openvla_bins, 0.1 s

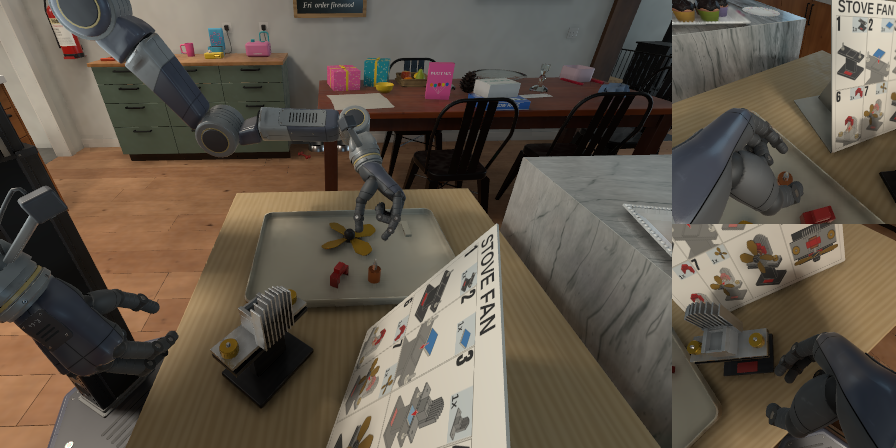R -234 131 446, 30 18 94, 52 79 -32, 33, tips 15 23 124, 23 71 125, 6 70 125, -10 40 66, -21 39 60. L 72 11 665, -31 95 -9, -89 -26 37, 23, tips 15 -20 124, 15 -73 126, 6 -43 75, -10 -40 66, -22 -39 60. Base. Camera 497, -1 -83 -56

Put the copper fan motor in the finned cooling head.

127 131 127 139 127 120 88 128 128 128 128 128 128 128 128 128 128 128 128 128 128 128 131 138 136 135 128 123 63 128 128 128 128 128 128 128 128 128 128 128 128 128 128 128 128 128 128
